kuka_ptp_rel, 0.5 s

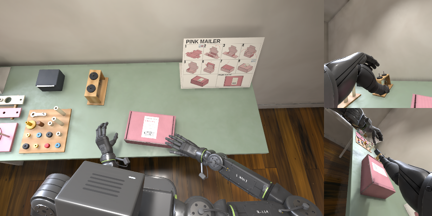R joints 67 86 -108 136 -67 10 118, 311 -160 120, 14 35 -93, 34 86 38, 25, tips 47 87 63, 23 120 81, 4 129 86, -14 121 82, -34 103 71. L joints -36 17 -34 143 89 57 -74, 346 164 192, 88 1 -48, -38 -59 -71, 60, tips 12 -3 104, 18 -76 106, 4 -76 105, -10 -76 102, -23 -76 91. Torso joints 816. Base. Camera 130 -102 1042, 39 6 -92, 14 -99 0

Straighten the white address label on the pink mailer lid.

R: PTP_REL {A1 -0.43, A2 3.21, A3 0.16, A4 0.63, A5 7.13, A6 0.80, A7 -7.77}
R: GRIP(24.6)
R: SET_little({little_x -0.2, little_y -0.7, little_z 0.6})
L: PTP_REL {A1 -0.04, A2 -0.01, A3 -0.06, A4 0.01, A5 -0.10, A6 0.02, A7 0.02}
